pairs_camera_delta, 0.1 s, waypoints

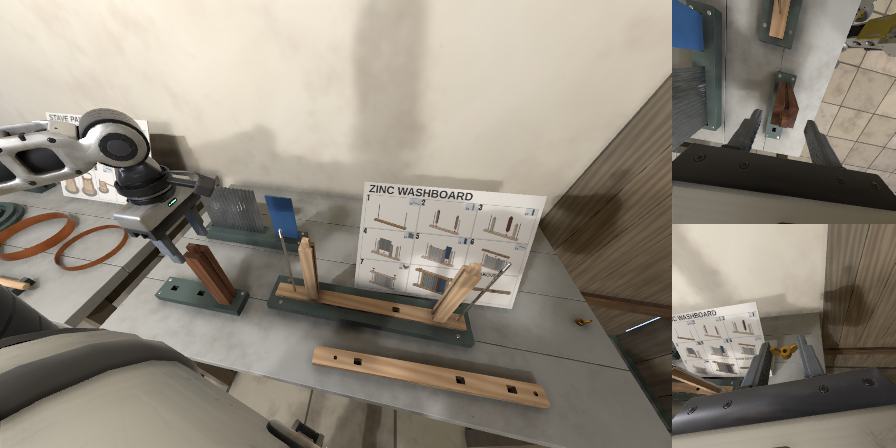R 579 67 291, -2 -35 94, 100 -1 2, 35. L -286 37 437, 0 71 70, -19 69 -70, 60. Base. Head 24 45. Camera 584, 0 -71 -70

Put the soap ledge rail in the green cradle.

R: position x=+0 y=+1 z=-1 grip=-10 | L: position x=+0 y=+11 z=+11 rotation rx=+0.1 ry=-0.2 rz=-0.1 | base forward=+0 left=+0 turn_left=+0.0
